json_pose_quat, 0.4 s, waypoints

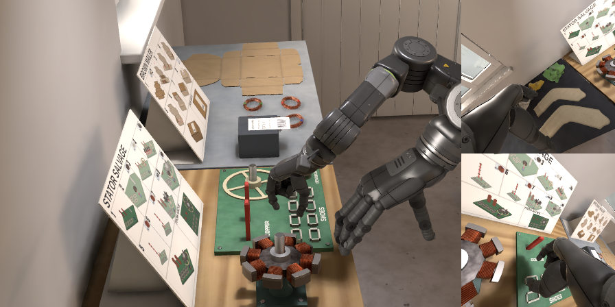R 627 -207 115, 0 -1 -100, 83 -56 0, 26, tips 15 19 124, 15 75 125, 6 44 74, -10 40 66, -21 39 60. L 527 283 360, -1 0 -100, -100 0 1, 96, tips 15 12 123, 21 -106 124, 4 -106 125, -13 -107 122, -28 -104 102. Base. Camera 723 1145 939, 1 -89 -45, -100 1 -5
{"right": {"position": [0.627, -0.207, 0.115], "rotation": [0.003, 0.884, 0.467, -0.002], "gripper": 0.026, "thumb": [0.015, 0.019, 0.124], "index": [0.015, 0.075, 0.125], "middle": [0.006, 0.044, 0.074], "ring": [-0.010, 0.040, 0.066], "little": [-0.021, 0.039, 0.060]}, "left": {"position": [0.527, 0.283, 0.360], "rotation": [0.002, 0.707, -0.707, -0.002], "gripper": 0.096, "thumb": [0.015, 0.012, 0.123], "index": [0.021, -0.106, 0.124], "middle": [0.004, -0.106, 0.125], "ring": [-0.013, -0.107, 0.122], "little": [-0.028, -0.104, 0.102]}, "base": [0.000, 0.000, 0.000]}

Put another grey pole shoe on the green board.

{"right": {"position": [0.634, -0.134, 0.118], "rotation": [-0.001, 0.799, 0.601, 0.000], "index": [0.015, 0.075, 0.126], "middle": [0.006, 0.043, 0.074]}, "left": {"position": [0.528, 0.283, 0.360]}}
